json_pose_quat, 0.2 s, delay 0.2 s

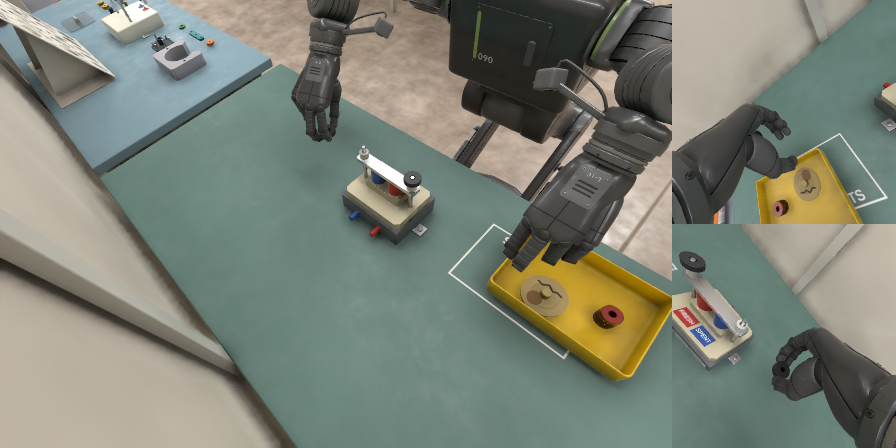R 470 -158 132, -1 0 -100, 95 32 -1, 22, tips 15 28 124, 24 64 125, 6 66 126, -9 41 57, -21 40 52. L 481 262 167, 0 0 -100, -100 1 0, 34, tips 15 -22 125, 23 -71 126, 7 -72 126, -10 -40 66, -21 -39 59. Base. Camera 795 287 606, -31 -47 -83, -71 69 -13
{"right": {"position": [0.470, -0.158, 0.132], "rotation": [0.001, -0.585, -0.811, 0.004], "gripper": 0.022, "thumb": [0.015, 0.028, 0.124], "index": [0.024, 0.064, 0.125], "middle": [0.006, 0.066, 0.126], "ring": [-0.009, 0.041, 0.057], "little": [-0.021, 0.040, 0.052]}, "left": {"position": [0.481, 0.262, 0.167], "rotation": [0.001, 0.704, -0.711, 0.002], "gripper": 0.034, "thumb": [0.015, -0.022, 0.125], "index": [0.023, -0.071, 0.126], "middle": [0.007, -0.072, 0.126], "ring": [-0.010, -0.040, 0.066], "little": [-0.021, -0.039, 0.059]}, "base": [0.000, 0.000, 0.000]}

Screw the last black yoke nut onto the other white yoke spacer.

{"right": {"position": [0.470, -0.072, 0.168], "rotation": [0.000, -0.513, -0.859, 0.000], "gripper": 0.007, "thumb": [0.016, 0.043, 0.120], "index": [0.023, 0.057, 0.123], "middle": [0.006, 0.059, 0.123], "ring": [-0.010, 0.042, 0.056], "little": [-0.021, 0.041, 0.051]}, "left": {"position": [0.481, 0.263, 0.166], "rotation": [0.000, 0.704, -0.710, 0.001]}}
